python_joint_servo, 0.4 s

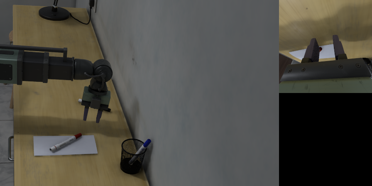R joints 6 63 63 -7 -97 96, 550 -73 797, -13 -11 -99, 97 -21 -10, 36. Torso joints 508. Camera 272 -1347 1725, 28 81 -52, 96 -24 15
arm.servo_j([0.100, 0.063, 0.063, -0.125, -1.685, 1.668])
arm.gripper.move(0.036)
torso.move(0.508)

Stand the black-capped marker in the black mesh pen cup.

arm.servo_j([0.037, 0.072, 0.072, -0.074, -1.632, 1.266])
arm.gripper.move(0.047)
